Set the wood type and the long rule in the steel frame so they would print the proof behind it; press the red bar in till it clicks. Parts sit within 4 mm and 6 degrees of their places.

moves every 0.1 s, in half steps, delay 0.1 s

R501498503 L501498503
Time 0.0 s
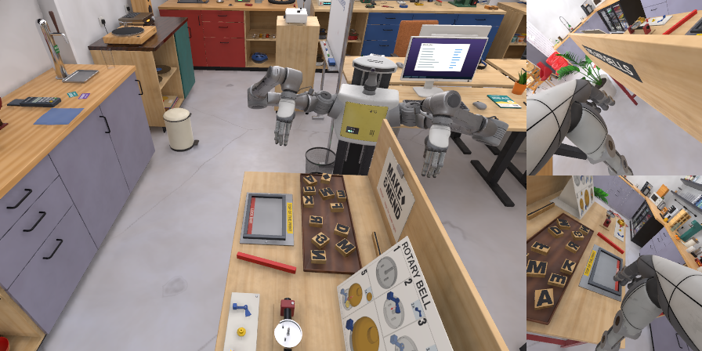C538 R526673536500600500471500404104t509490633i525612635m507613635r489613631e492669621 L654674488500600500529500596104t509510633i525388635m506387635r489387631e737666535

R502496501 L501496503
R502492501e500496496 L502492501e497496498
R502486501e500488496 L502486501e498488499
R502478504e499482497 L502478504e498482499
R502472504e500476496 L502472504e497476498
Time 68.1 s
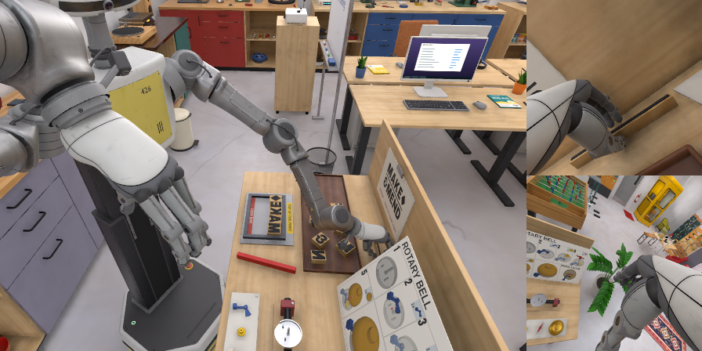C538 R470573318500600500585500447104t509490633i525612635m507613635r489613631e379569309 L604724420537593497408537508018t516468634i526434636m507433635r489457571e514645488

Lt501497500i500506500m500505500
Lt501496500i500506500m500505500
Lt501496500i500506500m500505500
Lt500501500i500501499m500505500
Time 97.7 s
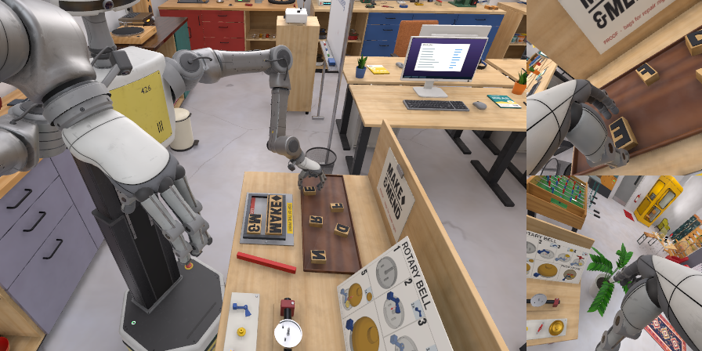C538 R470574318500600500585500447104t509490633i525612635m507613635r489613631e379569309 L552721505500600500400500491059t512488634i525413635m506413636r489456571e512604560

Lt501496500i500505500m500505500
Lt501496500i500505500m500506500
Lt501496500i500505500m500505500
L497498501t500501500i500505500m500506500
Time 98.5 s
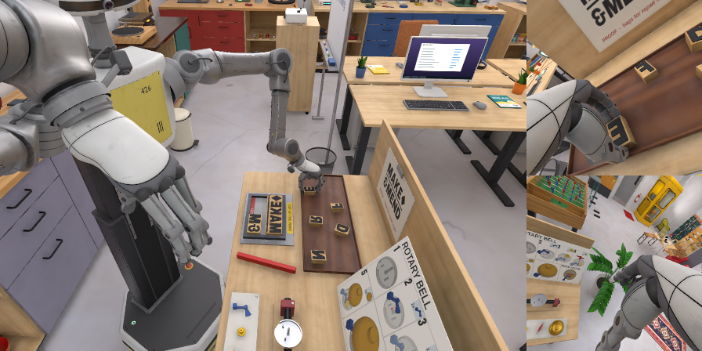C538 R470573318500600500585500447104t509490633i525612635m507613635r489613631e379569309 L552722505501600500400501491047t513483634i526420636m506420636r489456570e512605560

L497490501t501484498i499509499m500509498r500500497
L498480499t501485498r500500497
L497466498t501485498r500500497
L480448490t501484497r500499497
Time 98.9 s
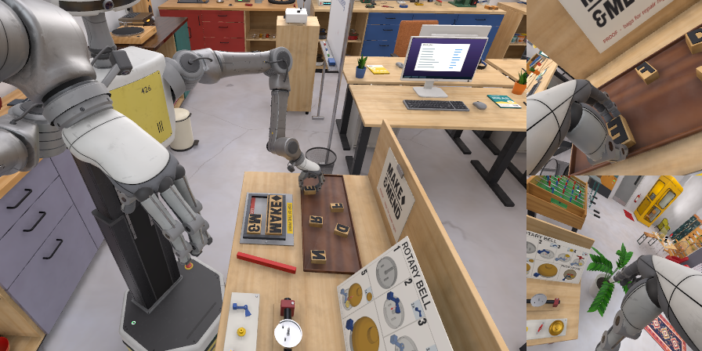C538 R470573318500600500585500447104t509490633i525612635m507613635r489613631e379569309 L551718505501600500400501491046t513482634i525421636m507421636r489456565e511602561

L460438481500502500500t501484497r500499497
L433454464500504500500t501484497r500499497e502482501
L410480448500506500500t501484497r500499497
L400498441502508501500t501484498
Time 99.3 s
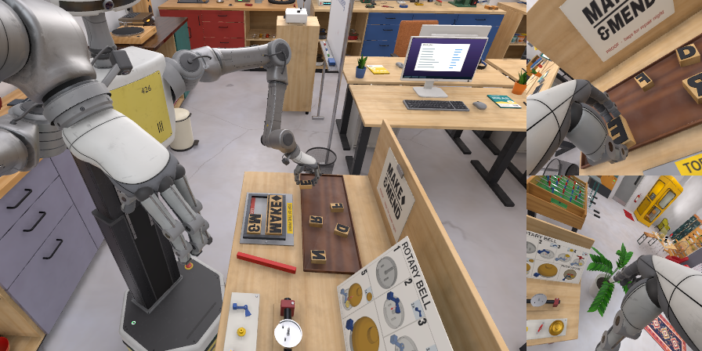C538 R470573318500600500585500447104t509490633i525612635m507613635r489613631e379570309 L538709498501600499400501494046t513482634i525421636m507421636r489455562e511599562

L398502440502508501500t501484498r500499499
L399502443499506502500t501484498r500499499e516552465
L400500441499506502500t501484498e518558455
L397500442500508500500t501484498i499507498e517568449
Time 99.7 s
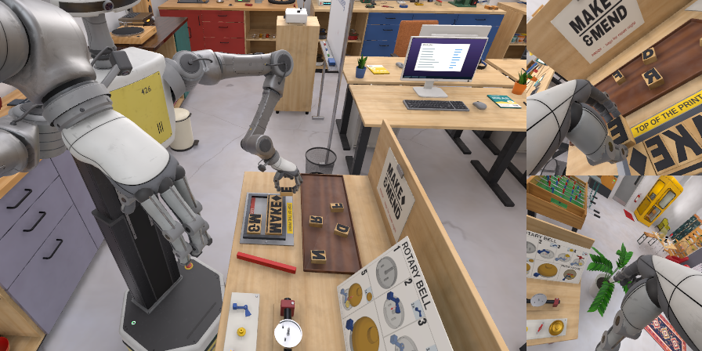C538 R470573318500600500585500447104t509490633i525612635m507613635r489613631e379569309 L520709487501600500400501498046t513483634i525421636m507421636r489454560e514611555

L399502443500508500500t501483498e511578443
L406506447500506500500t501483498e508580441
L419512453502506501500t501484498e501578440
L446518469t501484498e498556457
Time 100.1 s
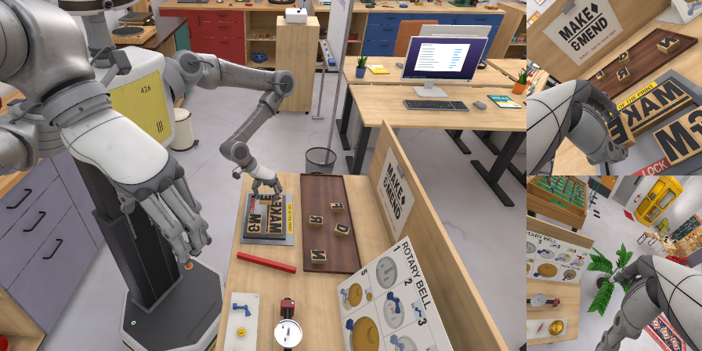C538 R470573318500600500585500447104t509490633i525612635m507613635r489613631e379569309 L498710474501600500400501504046t513483634i525421635m507421636r489454560e515628543

L473522486499502502500t501484498e497530477
L492516498t501484497i500507499
Lt501484497
Lt501484498
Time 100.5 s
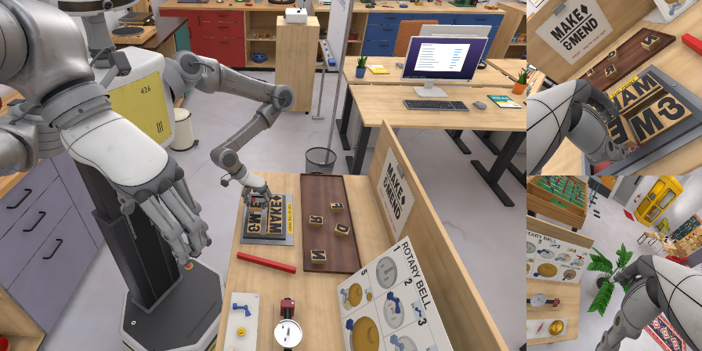C538 R470573318500600500585500447104t509490633i525612635m507613635r489613631e379569309 L494714472500600500400500505046t513483634i526421635m507421636r489454560e514632540

Lt501484498
Lt501484498
Lt501483498
Lt501484498
Lt501484498
Lt501484498
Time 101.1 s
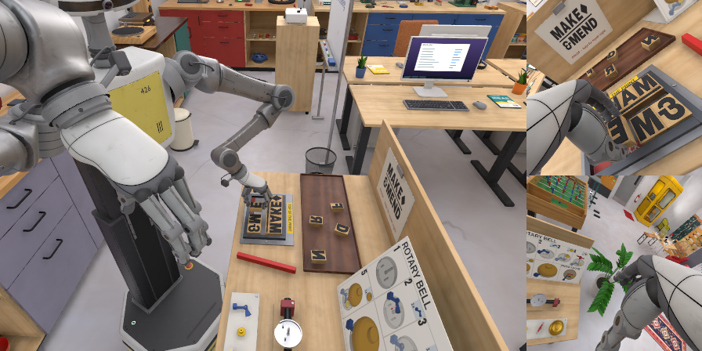C538 R470573318500600500585500447104t509490633i525612635m507613635r489613631e379569309 L494714472500600500400500505046t513483634i526421635m507421636r489454560e514632540

Lt501484498
Lt501484498
Lt501484497
L501504503t501483497
L501512503500498500500t501484498
L501518503t501484498
L501524503500498500500t501484498
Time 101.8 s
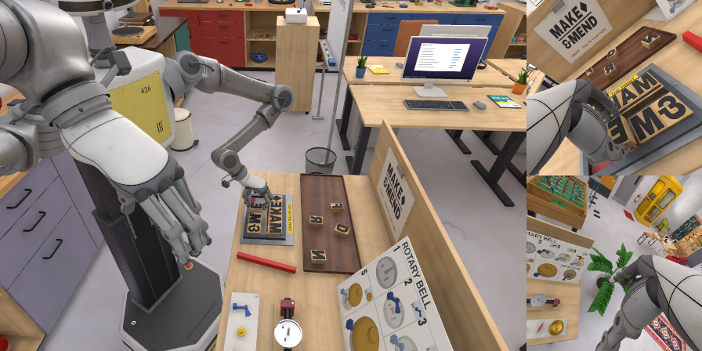C538 R470573318500600500585500447104t509490633i525612635m507613635r489613631e379569309 L495717472500600500400500504046t513483634i526421635m507421636r489454560e514633540

L501526503t501484498
L497522501t501484498
L495514497t501484498
L496506495t501484498
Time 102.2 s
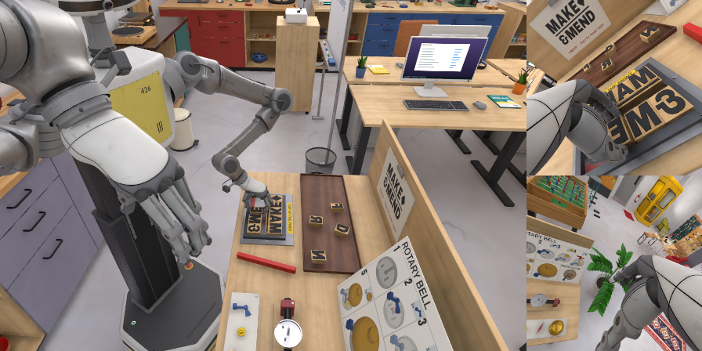C538 R470573318500600500585500447104t509490633i525612635m507613635r489613631e379569309 L495721472500600500400500503046t513483634i526421635m507421635r489454560e513636539

L499504495t502483497m500507498
Lt502483497
Lt502483497
Lt502483498
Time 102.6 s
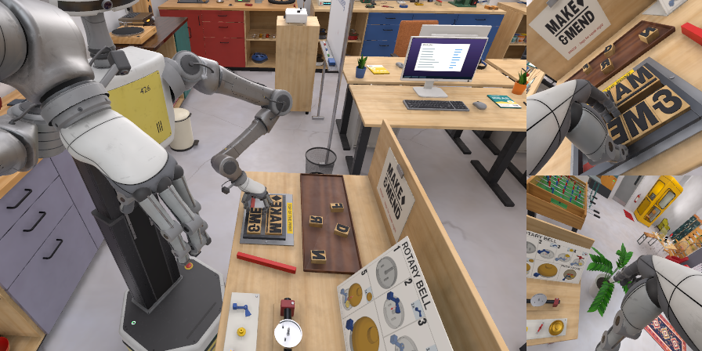C538 R470573318500600500585500447104t509490633i525612635m507613635r489613631e379569309 L494721471500600500400500503046t513483634i526421635m507422635r489454560e513637539

Lt502483498
L498502499t501491499i499503499m500503499
L496502500t500500499i500501500m500501500
L493498500t500501500i500499500m500499500
L491494499t500501500e504496493
L490488501t500501500i500499500m500499500
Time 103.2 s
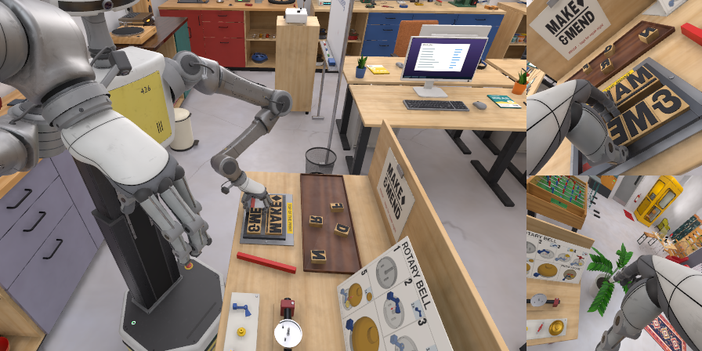C538 R470574318500600500585500447104t509490633i525612635m507613635r489613631e379569309 L494720471500600500400500503050t513484634i526419636m506419636r489454560e513637538

L490484501t500502500
L492478502t499505500i500496500m500496500r500500501
L495474501t499507500i500490499m500491499r500502505
L508468491t499508500i500487499m500487499r500503507
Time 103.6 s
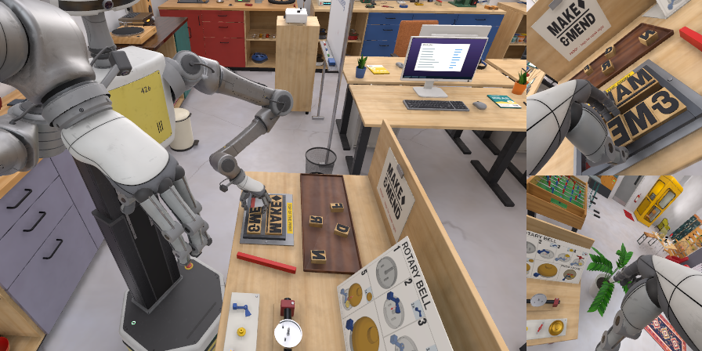C538 R470573318500600500585500447104t509490633i525612635m507613635r489613631e379569309 L492716471500600500400500503059t512489634i526414635m506414635r489454562e513635539

L531464472t499506500i500490500m500490500r500503507e524472480
L552470452t500503500i500496500m500496500r500501506e532466466
L569484437t500500499e530470458
L576494429t500499500r500499503e526474453
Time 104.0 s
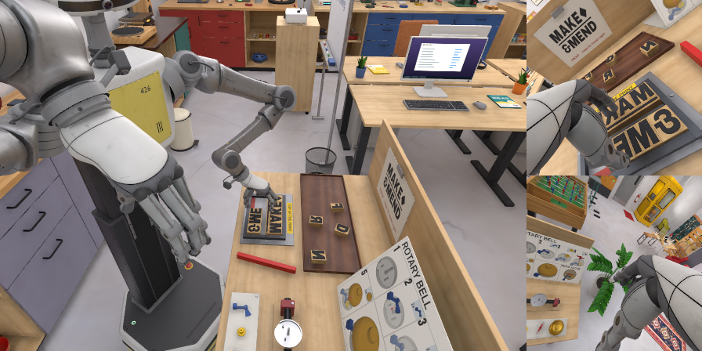C538 R470573318500600500585500447104t509490633i525612635m507613635r489613631e379569309 L503711461500600500400500503073t511494634i526405635m506405635r489457570e519630533

L578498430e524478449
L578496430r500500501e523480451
L578496430e520484449
L578496430e517484449
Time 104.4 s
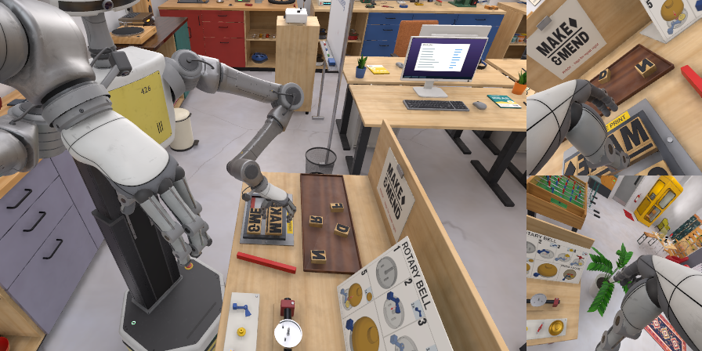C538 R470573318500600500585500447104t509490633i525612635m507613635r489613631e379569309 L520711446500600500400500503073t511493634i526405635m506405635r489457572e523625522

L578498430e514486446
L578498430499502497500e513488445
L578498430e509492442
L574496433e507496443
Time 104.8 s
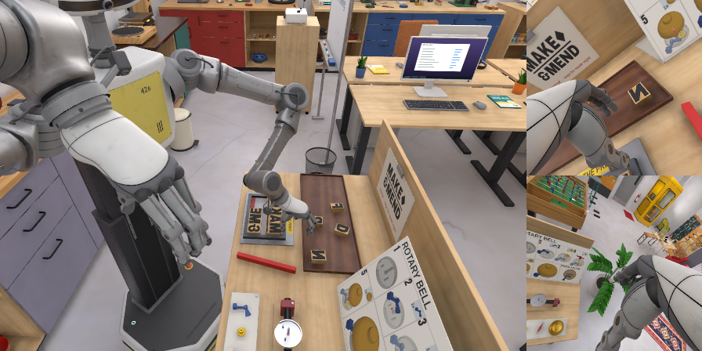C538 R470574318500600500585500447104t509490633i525612635m507613635r489613631e379569309 L537711430500600501400500504072t511493634i526405635m506405635r489457572e526623510

L568498438e504498444
L554500453
L534502471
L516504486
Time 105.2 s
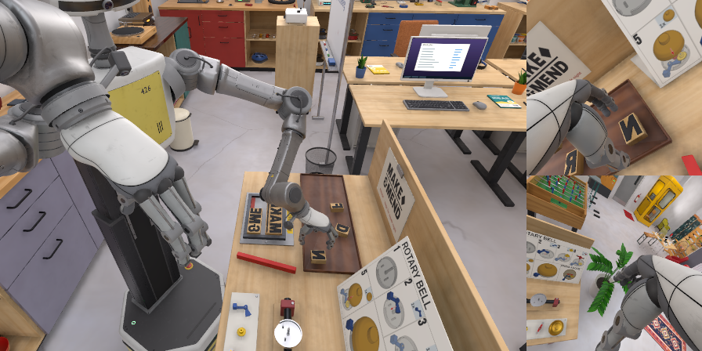C538 R470574318500600500585500447104t509490633i525612635m507613635r489613631e379569309 L549711419500600500400500504072t511493634i526405635m506405635r489457572e527622501

L505502499
hold
L498500503500500500500
hold
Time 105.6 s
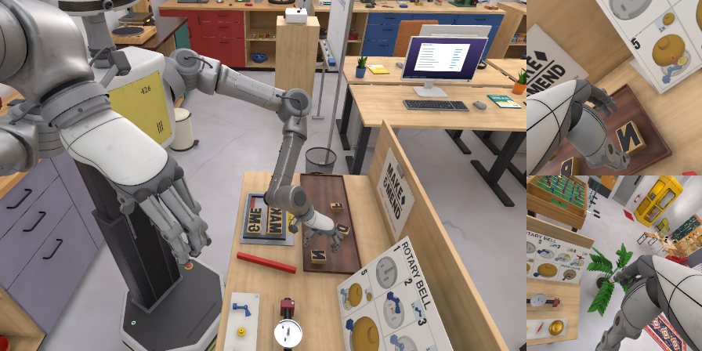C538 R470573318500600500585500447104t509490633i525612635m507613635r489613631e379569309 L550712418500600500400500504072t511493634i526405635m506405635r489457572e526623501

hold
L501508503t501497500i500505500m500503500
L501520503t501495500i500506500m500505500
L501532503i500506500m500505500
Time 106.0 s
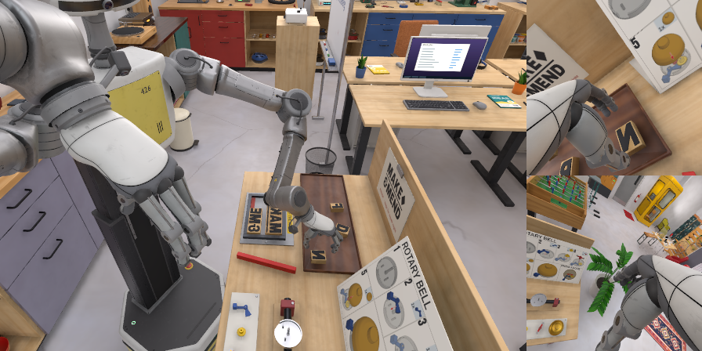C538 R470574318500600500585500447104t509490633i525612635m507613635r489613631e379569309 L550714418500600500400500504067t512491634i526409635m506408635r489457572e526624500

L501538503t501496500i500506500m500505500
L500536504t501496500i500506500m500505500e492520490
L499526502t501496500i500505500m500505500e495512490
L497512501t501496500i500505500m500505500
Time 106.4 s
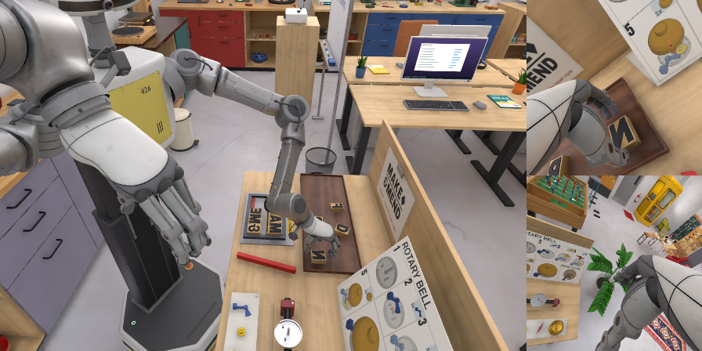C538 R470574318500600500585500447104t509490633i525612635m507613635r489613631e379569309 L550721419500600501400500504056t513486634i526415635m506413635r489457572e524628499

Lt501496500i500504500m500505500
Lt501496500i500504500m500505500
Lt500501500i500499500m500505500
L501498503t500499500i500499500m501500500
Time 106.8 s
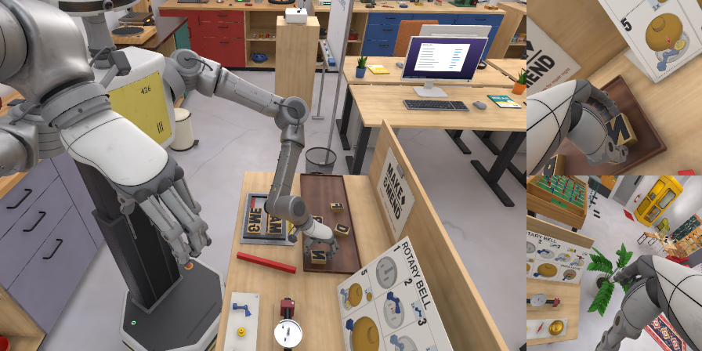C538 R470573318500600500585500447104t509490633i525612635m507613635r489613631e379569309 L550722418500600500400500504049t513484634i526419635m506420635r489457572e524629498

Lt500493500i499502500m500501500r500500499
Lt501487499i499506500m500503499r500500497
Lt501485498i499507499m500507498
L499496502t501486498r500500497
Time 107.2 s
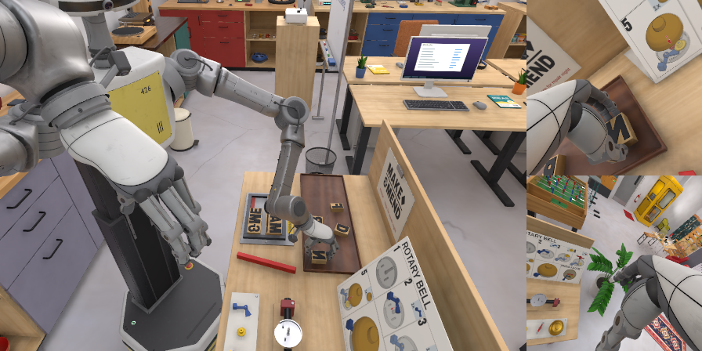C538 R470573318500600500585500447104t509490633i525612635m507613635r489613631e379569309 L550722418500600500400500504046t513482634i525419635m507419635r489457569e524629498

L499492502t501485498i499509499m500509498r500500497
L499482502t501485498r500500497
L497468505t501485497r500500497
L489448514499502502500t501484497r500499497
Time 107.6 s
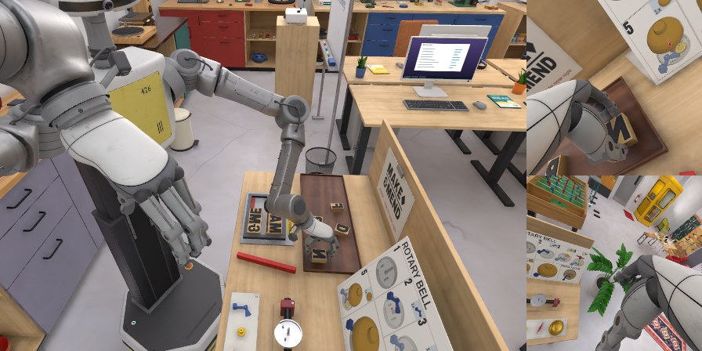C538 R470574318500600500585500447104t509490633i525612635m507613635r489613631e379569309 L550717419500600500400500504046t513482634i525420636m507420635r489456565e525627500

L477436526t501484497m499507498r500499497e515460530
L457454551500500500500t501484497i500507498r500499497e510470546
L439480573t501484497e501488557
L427496585t501485498r500499498e494500567
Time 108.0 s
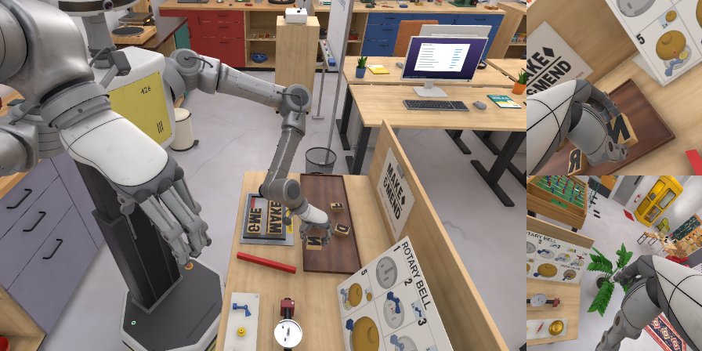C538 R470573318500600500585500447104t509490633i525612635m507613635r489613631e379569309 L540709430501600500400501505046t513482634i526420635m506420635r489455562e527621510

L426500586t501485498e490504566
L426502586t501485498r500498499e488504565
L425502585t501484497i499507499e486504562
L425502585t501484497e481508561
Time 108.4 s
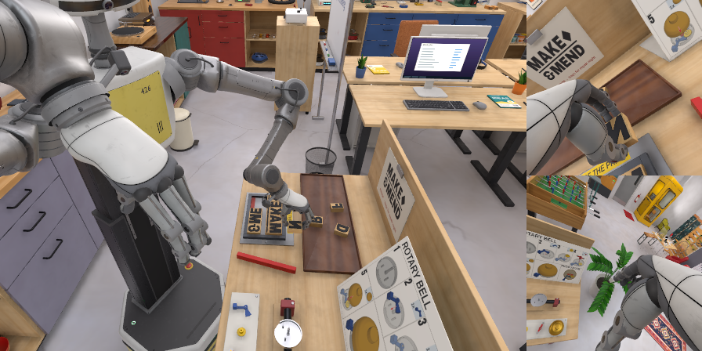C538 R470573318500600500585500447104t509490633i525612635m507613635r489613631e379569309 L524709448501600500400501505046t513482634i526420635m506420635r489453560e524622524

L425502585t501484497e480506560
L425502585t501485498e478506559
L425502585t501485498e475508560
L427502585t500485498e474508559
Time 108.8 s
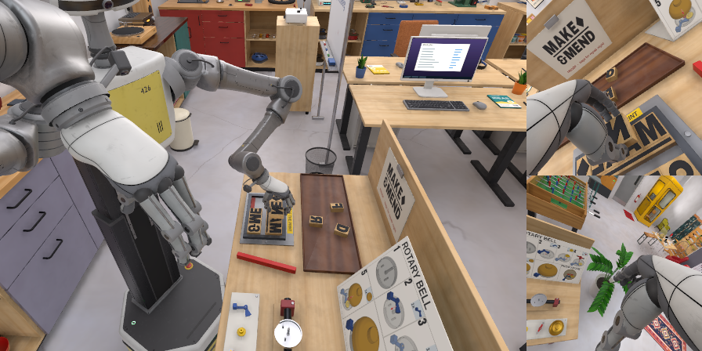C538 R470573318500600500585500447104t509490633i525612635m507613635r489613631e379569309 L509709466500600500400500505046t513482634i526420635m506420635r489453560e519623538

L428502583t500485498e470508557
L433508576t500485498e470508552
L442514565t500485498e472510542
L462520543t500485497e481512524
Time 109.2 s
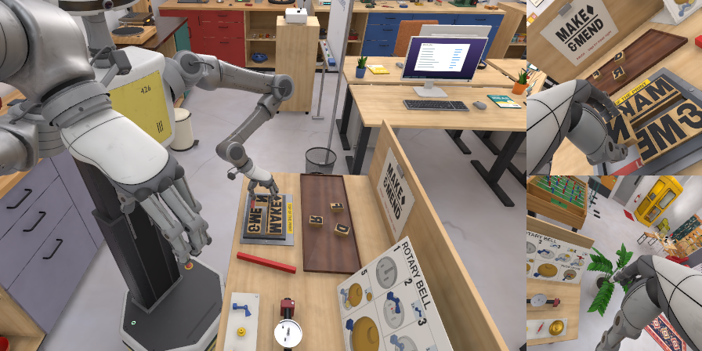C538 R470573318500600500585500447104t509490633i525612635m507613635r489613631e379569309 L497711479500600500400500505046t513482634i526420635m506420635r489453560e512626549

L483524520t500485497e491512506
L494516506t500485497
Lt500485498
Lt500485498
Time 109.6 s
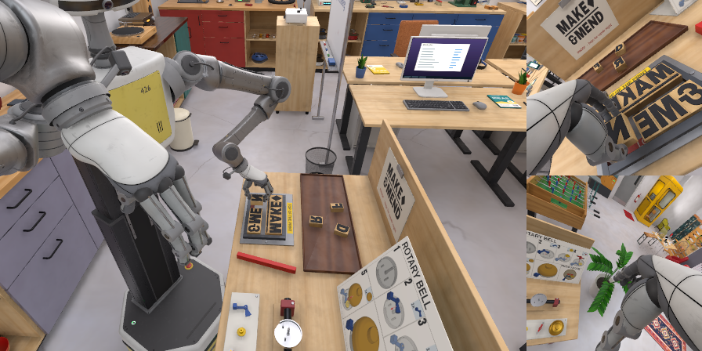C538 R470574318500600500585500447104t509490633i525612635m507613635r489613631e379569309 L495714482500600500400500505046t513482634i526420635m506420635r489453560e511627550

Lt500485498
L497500501t500485498
L498512499t500485498
L498524499t500485498
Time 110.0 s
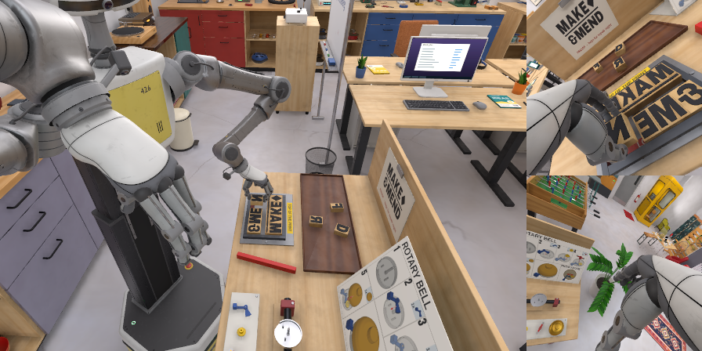C538 R470573318500600500585500447104t509490633i525612635m507613635r489613631e379569309 L495715482500600500400500505046t513482634i526420635m506420635r489453560e511628550

L498530499500498500500t500485498
L497530498t500485497
L496520495t500485497
L495508492t500485497
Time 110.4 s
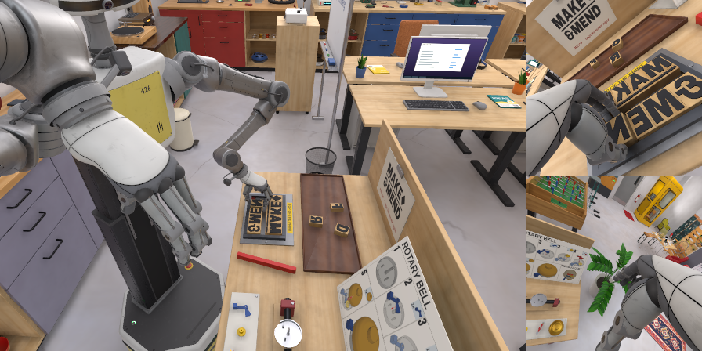C538 R470573318500600500585500447104t509490633i525612635m507613635r489613631e379569309 L494721481500600500400500504046t513482634i525420635m506420635r489453560e510632548

L496504495t500484498i500507499
Lt500484498
Lt500485498
Lt499485498
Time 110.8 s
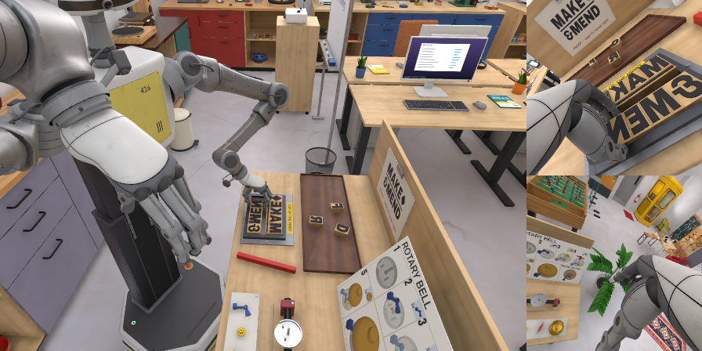C538 R470573318500600500585500447104t509490633i525612635m507613635r489613631e379569309 L494721480500600500400500503046t513482634i526420635m506420635r489453560e510633548

Lt499488498i500506499m500505499
L497502498t500496500i500502500m500502500
L494502499t500501500i500499500m500499500
L491498499e506498494
L490492501t500501500m500499500
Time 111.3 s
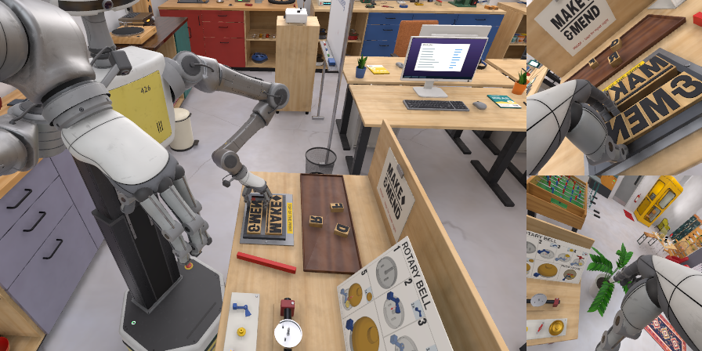C538 R470574318500600500585500447104t509490633i525612635m507613635r489613631e379569309 L494721480500600500400500504049t513482634i526417635m506417635r489453560e510633547

L490486501t500502500i500501500
L490480501t499504500i500498500m500499500
L492476502t499506500i500493500m500494500r500501503
L500472500t499508500i499489500m501489500r500503506
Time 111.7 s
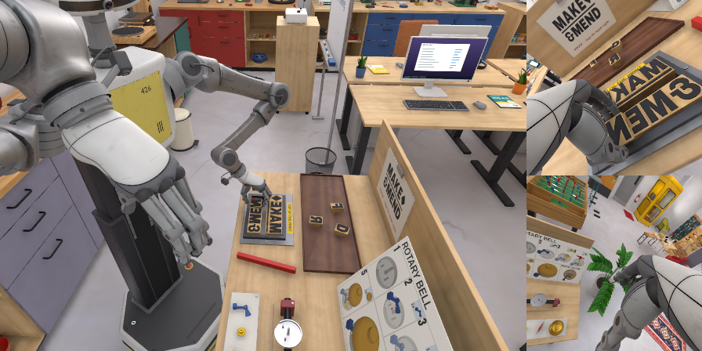C538 R470573318500600500585500447104t509490633i525612635m507613635r489613631e379569309 L493717480500600500400500504056t513486634i526414636m506414635r489453561e510632548

L524464491500504500500t499508500i499490500m501489500r500503507
L552464480502508501500t499505500i500495500m501494500r500502507e528444496
L578476472500510500500e532436494
L594490466500512500500r500500503e528442489
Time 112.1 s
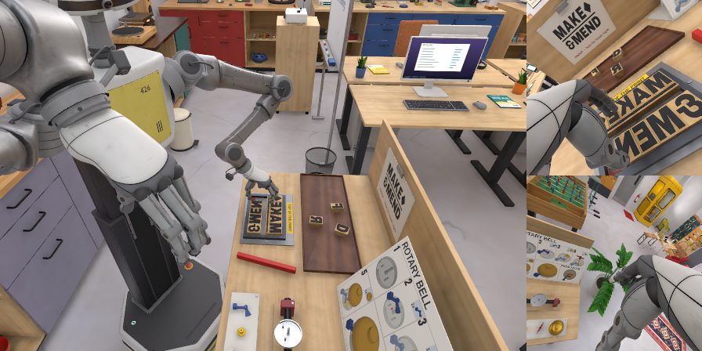C538 R470574318500600500585500447104t509490633i525612635m507613635r489613631e379569309 L505711475500600500400500510073t511494634i526405636m507404635r489457570e515623548

L599496464500514500500e524448487
L599496464498514499500e522454483
L599496464498514499500e518462485
L600496463498514499500e517470480
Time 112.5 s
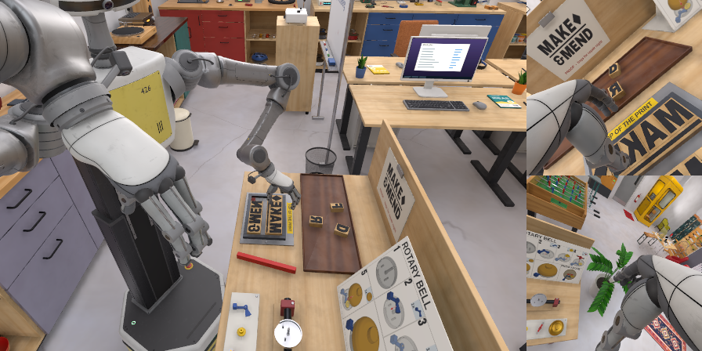C538 R470573318500600500585500447104t509490633i525612635m507613635r489613631e379569309 L524711468499600501402499519073t511494634i526405636m507404635r489457571e519613545

L600496463498514499500e517474475
L599496464498514499500e518478471
L599498464498514499500e517484468
L597498463498514499500e516488465
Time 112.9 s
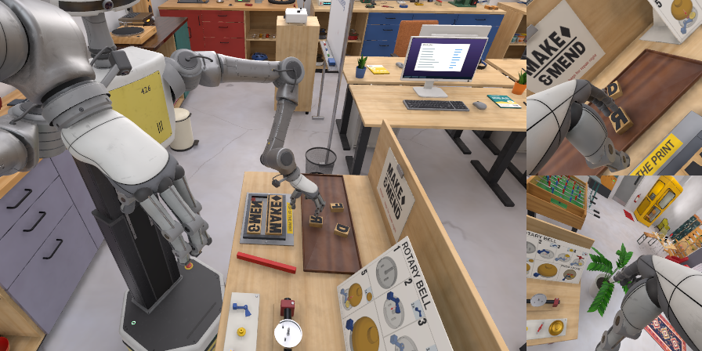C538 R470573318500600500585500447104t509490633i525612635m507613635r489613631e379569309 L549711459499600500405499530073t511494634i526405636m507404635r489457571e523607539

L597496463499514497500e517492461
L596496465499514497500e516496458
L591498466498512499500e516504451
L580500472498510499500e513502456
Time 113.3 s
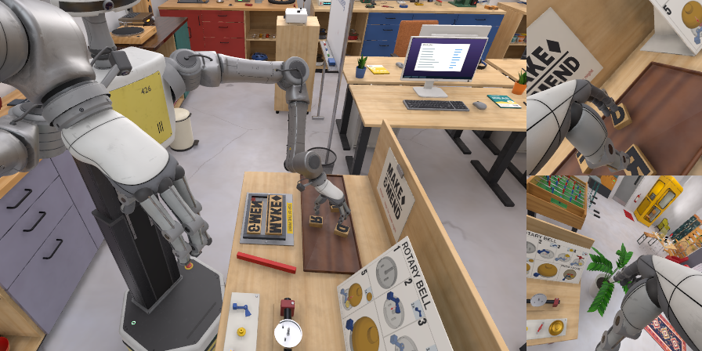C538 R470573318500600500585500447104t509490633i525612635m507613635r489613631e379569309 L567710452499600500408499539073t511494634i526405636m507404635r489457571e526606531

L555504479499508497500
L530506490
L511504497
hold
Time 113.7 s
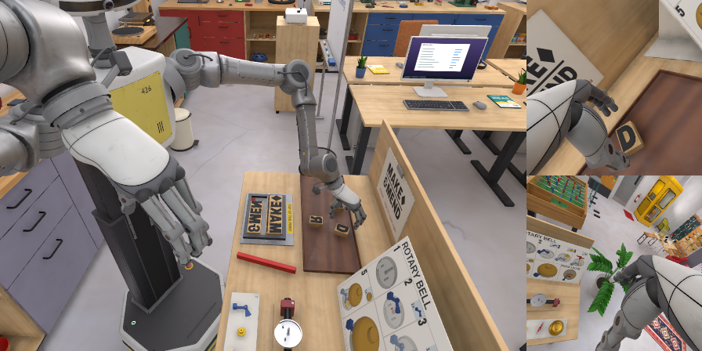C538 R470573318500600500585500447104t509490633i525612635m507613635r489613631e379569309 L576711449500600500409500542073t511494634i526405636m507404635r489456571e527607526

L496498502500500500500
hold
hold
hold
hold
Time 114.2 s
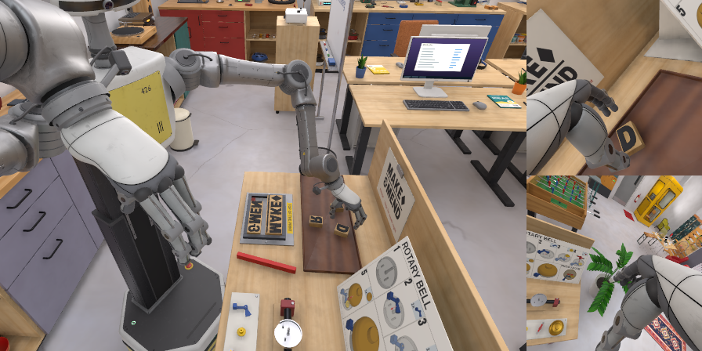C538 R470573318500600500585500447104t509490633i525612635m507613635r489613631e379569309 L576711449500600500409500542073t511494634i526405636m507404635r489456571e527607526

L496500502
hold
hold
hold
L499508502t501497500i500503500m500504500
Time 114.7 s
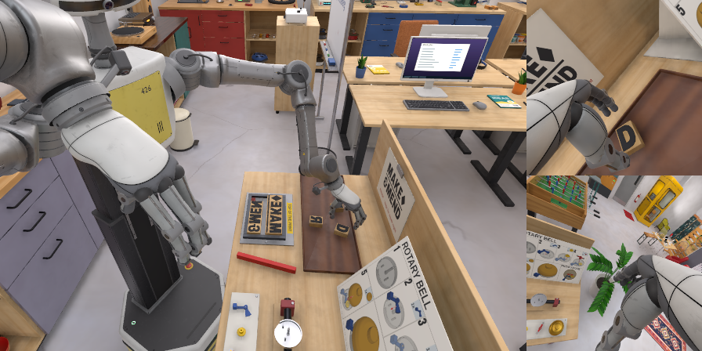C538 R470573318500600500585500447104t509490633i525612635m507613635r489613631e379569309 L576712449500600500409500542073t511494634i526405636m507404635r489456571e527607526

L502520501t501495500i500504500m500505500
L502532501i500504500m500505500
L501536498t501495500i500504500m500505500
L500534500t501496500i500505500m500505500
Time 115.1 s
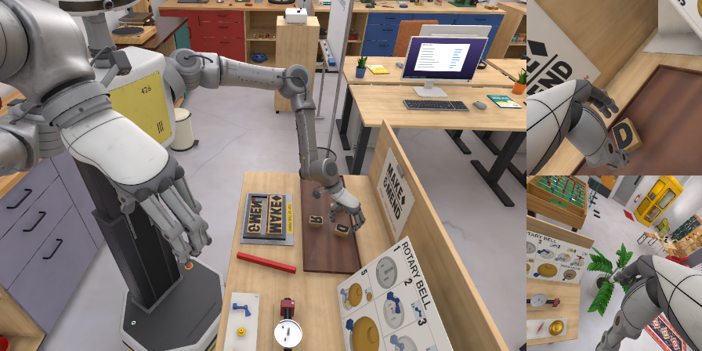C538 R470573318500600500585500447104t509490633i525612635m507613635r489613631e379569309 L576719448500600500409500542061t512488634i526410636m507411635r489456571e527612524

L499524502t501496500i500505500m500505500
L498512503t501496500i500505500m500505500
L497502501t501496500i500505500m500505500
Lt501496500i500505500m500505500
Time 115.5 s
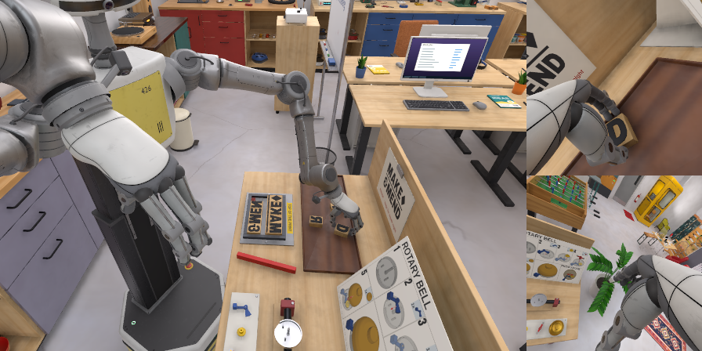C538 R470573318500600500585500447104t509490633i525612635m507613635r489613631e379569309 L577722449500600500409500542051t513484634i526416636m507417635r489456571e526615524

Lt501496500i500505500m500505500
Lt500501500i500506500m500501500
Lt500497500i500502500m500501500
Lt501490499i499503499m500504499r500500498
